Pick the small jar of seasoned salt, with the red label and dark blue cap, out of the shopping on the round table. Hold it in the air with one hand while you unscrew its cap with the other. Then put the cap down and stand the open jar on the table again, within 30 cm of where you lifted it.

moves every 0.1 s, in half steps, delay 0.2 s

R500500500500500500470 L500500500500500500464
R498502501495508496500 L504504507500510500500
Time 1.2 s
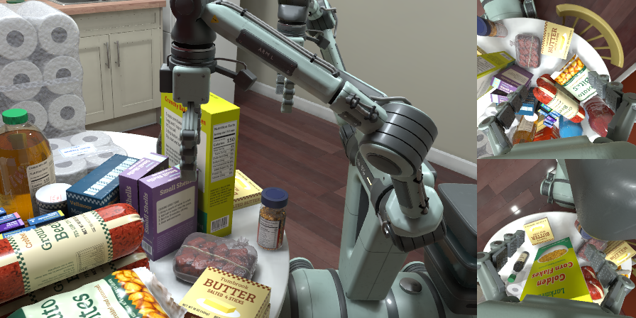C527 R538601515500600500502500400116e565565592 L491592418500600500503500400116e565570400

R493506504487518487500 L513510518500526500500
R490510506482526481500 L521514532500536500500
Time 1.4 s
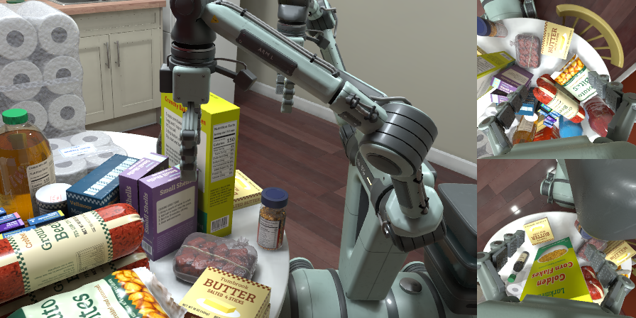C527 R537601515501600499500499400116e565565593 L491593418500600500500500400115e565570399

R490512506482528481500 L526520540500538500500
R490516503482526481500 L532524546500538500500
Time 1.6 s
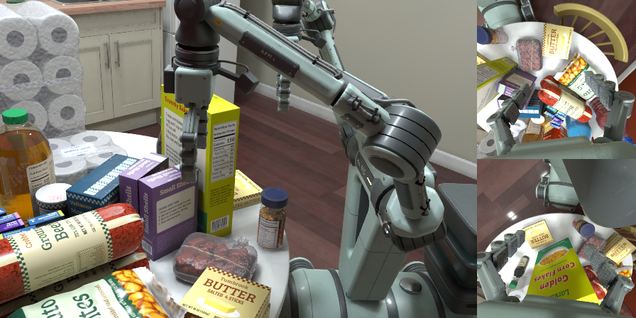C527 R536602516508599491490492401108e563568596 L494594422500600500486500401094e566571398

R489520502482526481500e498524532 L536526549500538500500
R490524499482528481500e501524530 L536526553502538499500
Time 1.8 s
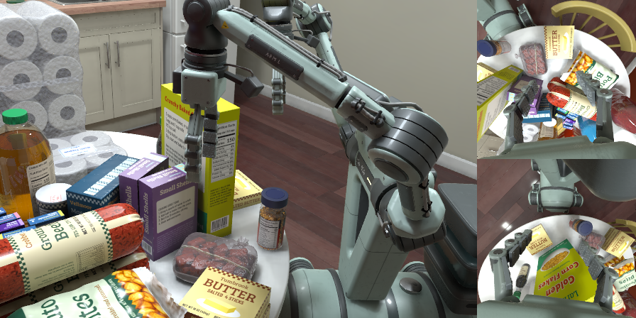C527 R535604516515597481477485404086e562570599 L498598428500600499468499405080e568571396

R491526496482528481500e498526532 L536526553502536499500
R493530492482526481500e496528533 L535526551502536499500
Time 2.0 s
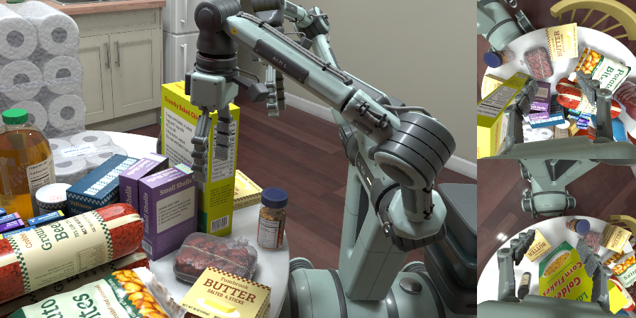C527 R534606516519595475468482407086e563573603 L501600433500600500458499409080e569572394

R494530490482526481500 L536526553502538499500
R496530489483528482500 L536528553502538499500
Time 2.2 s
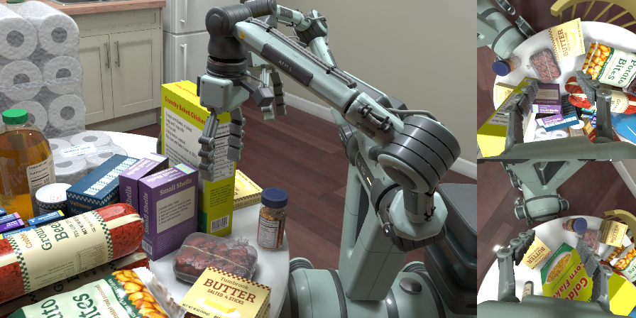C527 R533610516523591466457478412086e562576606 L505603438499600500446499416080e570572393

R496530486483528482500 L535526551500538500500
R498530485482526481500 L535526551500538500500
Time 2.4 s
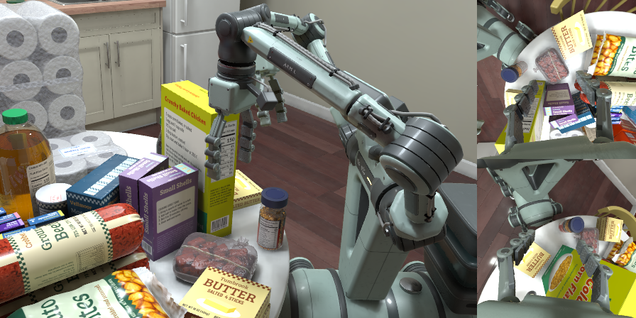C527 R533613514525587458446476419086e562580610 L509606444499600500434500425080e571573392

R498530485482526481500 L536526553502538499500
R498528485482528481500e511532531 L536526553501536497500
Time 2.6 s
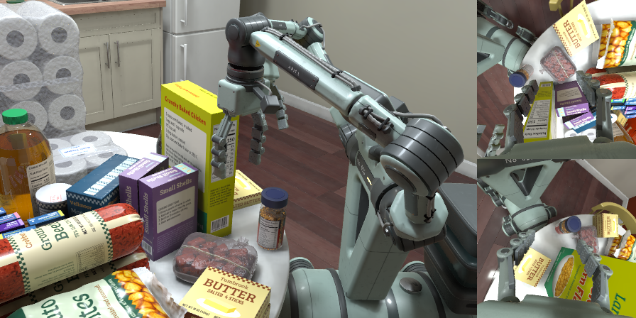C527 R533616513527582449437475427086e562583613 L513609450499600499424499435080e571573392

R498528485482528481500e516530530 L537526550501536497500
R499528487482528481500 L535526551502538499500
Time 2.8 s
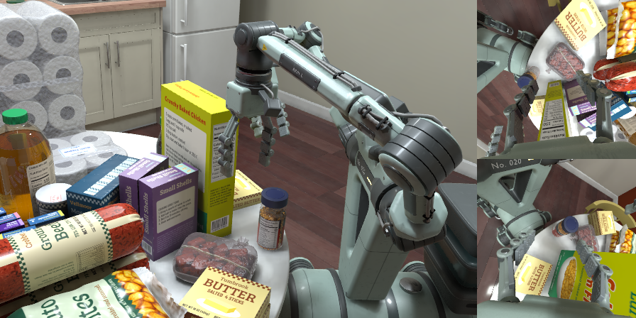C527 R532620511527576441428475436086e563587617 L517612456500600499415500447080e570572393

R499528487482528481500 L535526551500538500500
R497528488483526482500 L536528553500538500500
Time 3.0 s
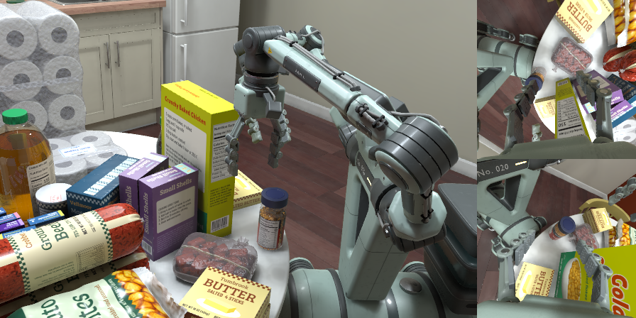C527 R532623509525570433419477446086e564591620 L521615461500600500409500459080e569572394

R497526488483526482500 L536528553502538499500e479502512
R497522488482528481500 L534530550502538499500
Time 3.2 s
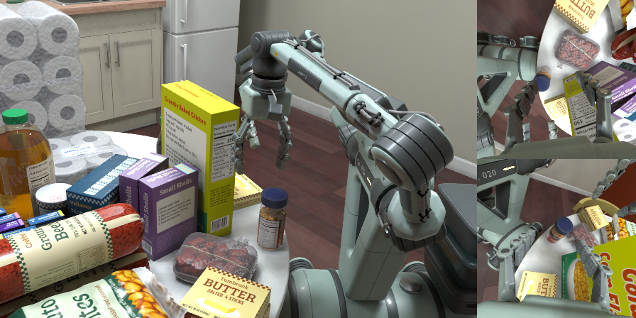C527 R532626508523563426413479456086e566595623 L525618467500600499404499473080e567572395

R498518489482528481500 L533534548502538499500
R499516491482528481500 L530538543502536499500
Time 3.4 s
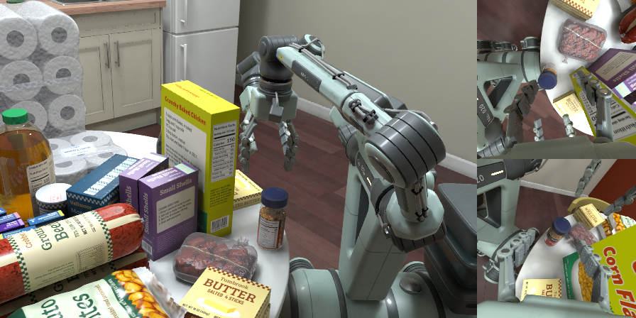C527 R532629506519556419407483467086e567599626 L529621473500600500401500488080e565572397

R498516492482526481500 L522544533502536499500
R499512494482526481500e520548526 L515544521500538500500
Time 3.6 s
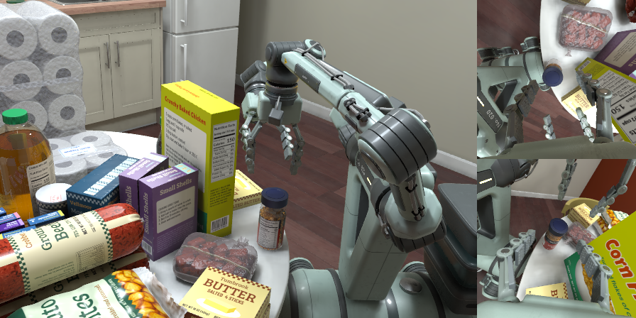C527 R532630505514549414403489478086e570603629 L532625478500600500400500502080e563572399

R497510495482528481500 L507540512500538500500
R498506497487520487500 L504526507502528499500
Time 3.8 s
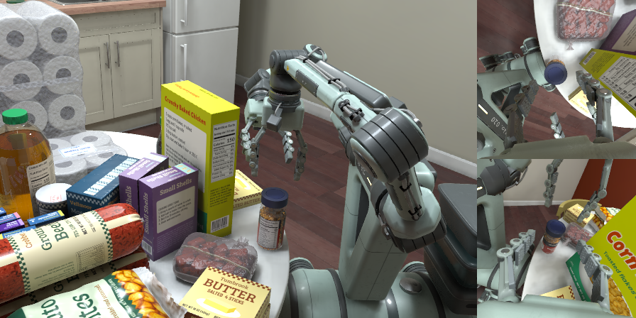C527 R531632504509542410401495488086e572608632 L534630480500600499401500516080e560573400

R499502498494508494500
hold
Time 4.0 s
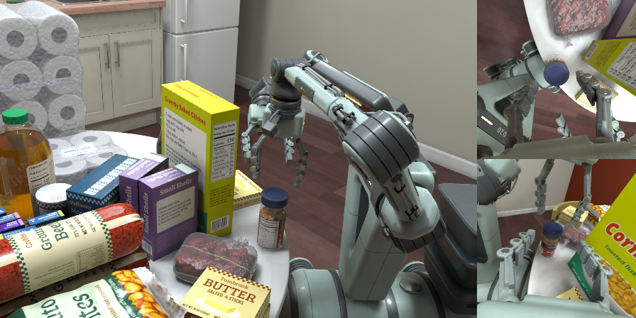C527 R531633504503536407400500497086e574612634 L534633481500600500404500528080e558574399

hold
L500504500
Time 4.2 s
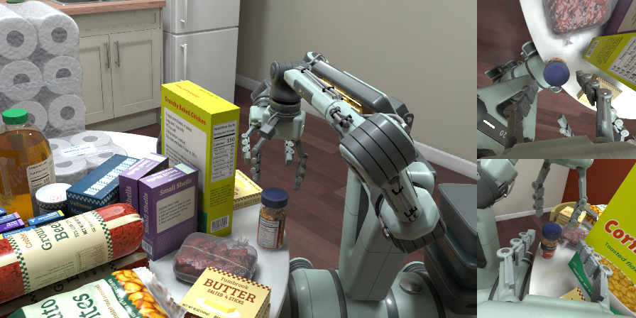C527 R531633504502535407400501498086e574612634 L535634481500600500404500529080e558574399

L501520497
L501538497e487512494
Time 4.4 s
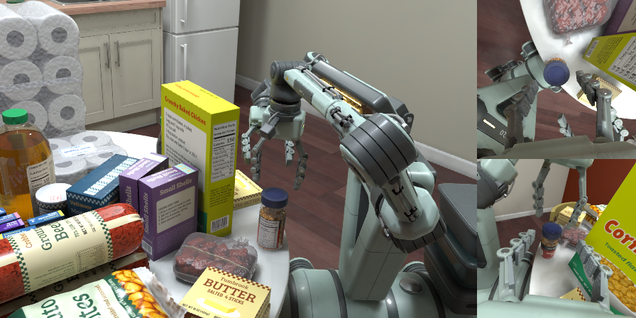C527 R531633504503536407400501497086e574612634 L534634481500600500404500528080e558574399

L499542498e485514495
L500534500
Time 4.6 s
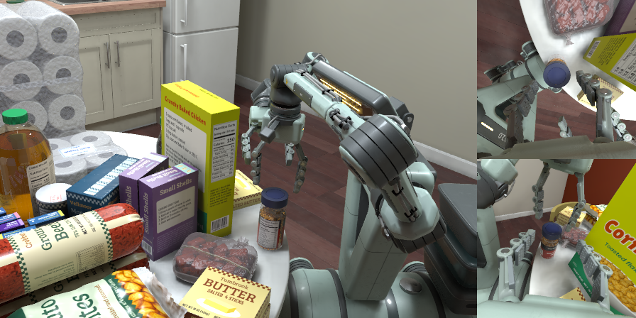C527 R531632504503536407400500497086e574612634 L535638481500600500404500528080e557576399

L500518500
L500506500
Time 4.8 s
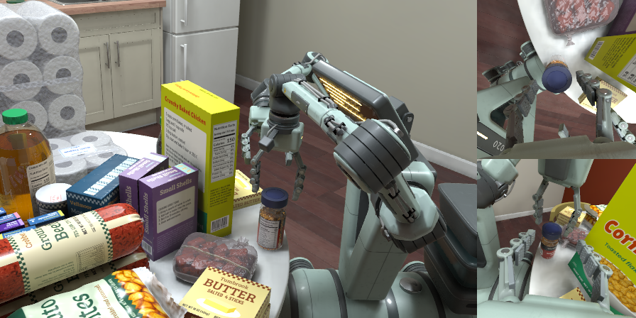C527 R531633504503536407400500497086e574612634 L535642481500600500404500528080e556577398

hold
L500500500500500500472
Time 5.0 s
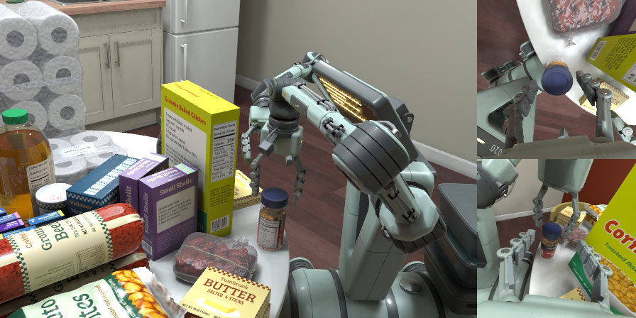C527 R531633504503536407400500497086e574612634 L535643481500600500404500528080e556577398

hold
hold
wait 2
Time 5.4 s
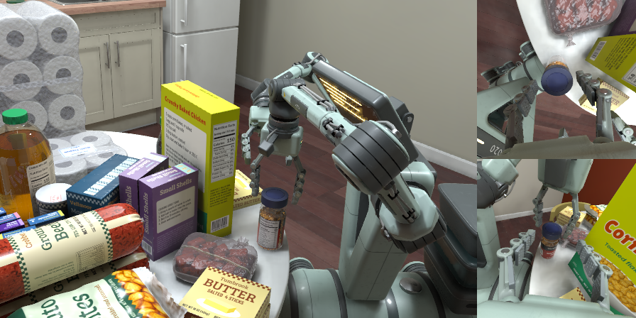C527 R531633504503536407400500497086e574612634 L535643481500600500404500528080e556577398

hold
hold
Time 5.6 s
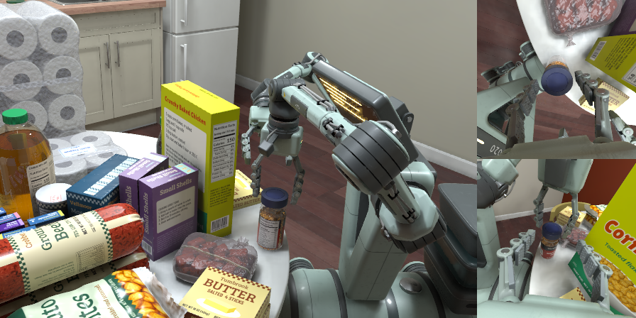C527 R531633504503536407400500497086e574612634 L535643481500600500404500528065e556577398

hold
hold
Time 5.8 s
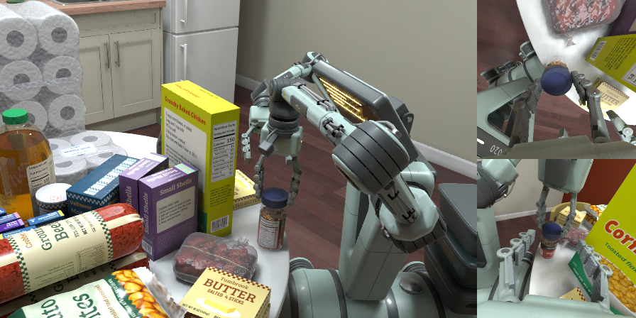C527 R531633504503536407400500497086e574612634 L534643481500600500404500528060e556577398

hold
R500502493 L500472500
R500502484 L500442500500502500500
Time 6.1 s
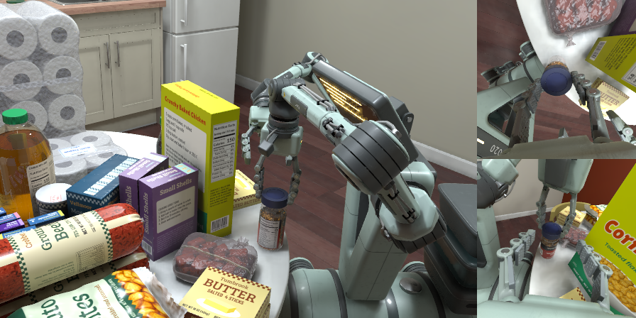C527 R531633504503536407400500497086e574612634 L534643481500600500404500528060e556577398

R501502478 L501420502501506502500
R502504476 L500412500500512500500e513486506
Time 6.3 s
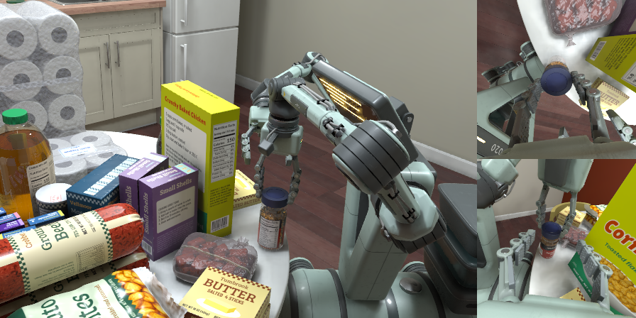C527 R531633503503536407400501497086e572611633 L534639481500600500404500528060e557575399

R502504471 L500420496500522500500e505494504
R500504468 L497436488500532500500e499500498
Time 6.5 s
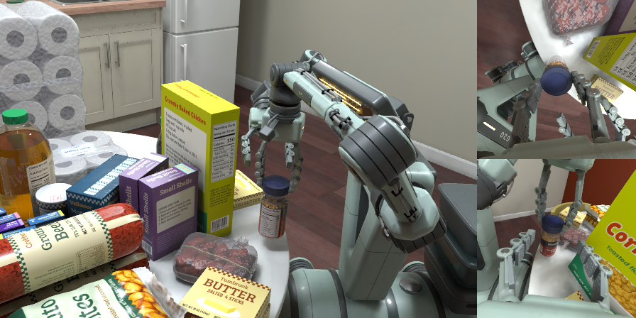C527 R531633500503536407400501497086e570609631 L535630481500600500405500531060e559574399

R501504469 L495452475500536500500e500508488
R502504471 L490464464500536500500e501516478
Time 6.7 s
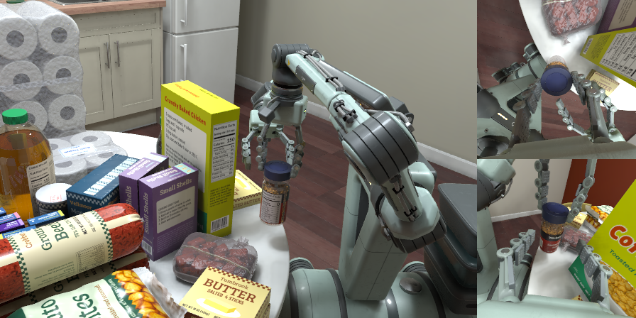C527 R531634497503536407400501497086e567606629 L534622480500600500409500541060e559574399

R501502474 L491478461500538500500e499522475
R501502478 L492490463500538500500e496524474
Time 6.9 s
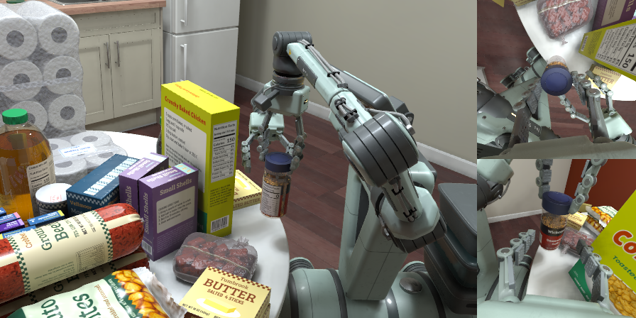C527 R531634494503536407400500497086e564605627 L534617477500600500415500553060e559575397

R500502484 L493496469498536501500
R499502487 L495498475498534501500
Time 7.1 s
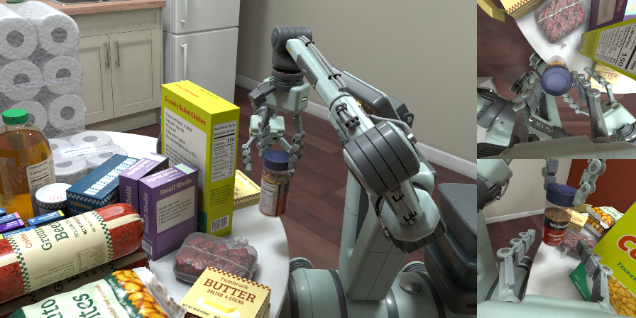C527 R531634491503536407400500497086e562603626 L533615473501600501424500565060e559578394

R500500493 L497498488500522500500
hold
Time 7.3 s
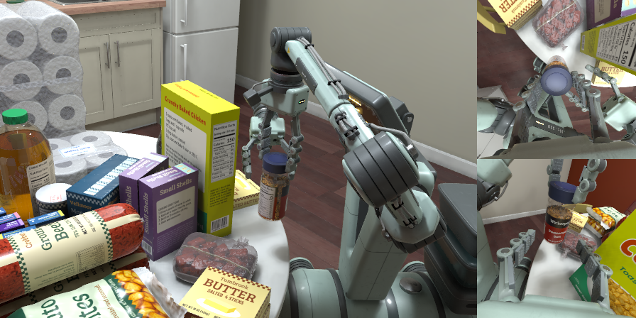C527 R531635489503536407400500497086e560602624 L532615469500600500433500575060e558580392

hold
hold
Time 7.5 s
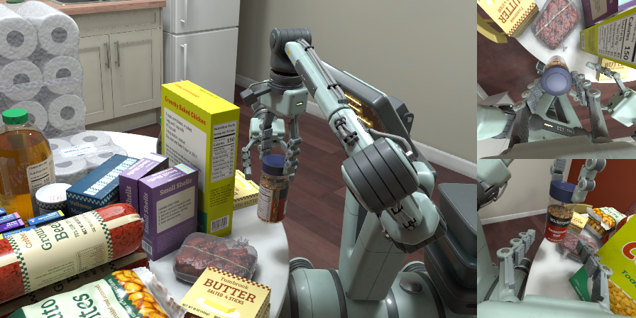C527 R531635488503536407400500497086e560602624 L532615468500600500439500579060e558581392

R500502484 L501498502500536500500
R501502467 L501498502500574500500e494504501
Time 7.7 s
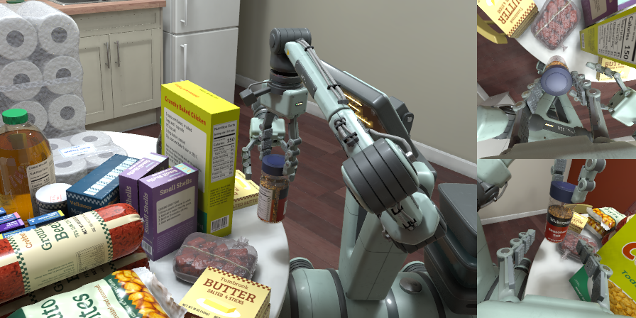C527 R531635488503536407400500497086e560602624 L532615468500600500438500579060e558581392

R502500452 L499500498500588500500e504498500
R503498447 L500498500500588500500
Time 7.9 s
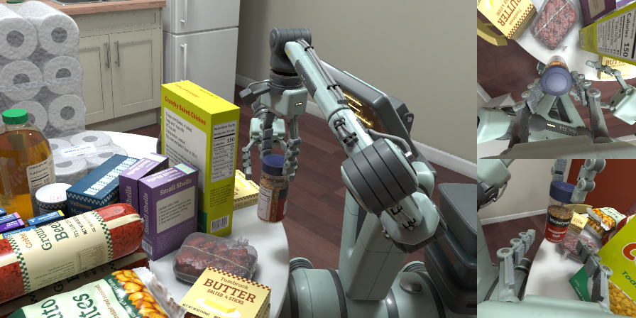C527 R531635486503536407400500497086e557600622 L532615469500600500455500589060e557581392

R501500446 L500496500500588500500e500500500
R500500449 L500498500500588500500e503498498
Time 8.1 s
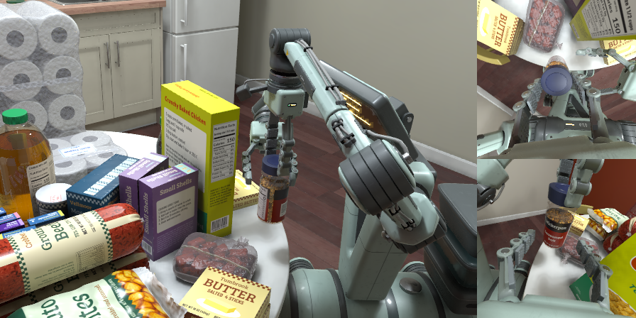C527 R532635480503536407400500497086e552597617 L532615468500600500486500599060e557582392

R502498460 L500498500501588502500e504496500
R502500471 L500498500500582500500
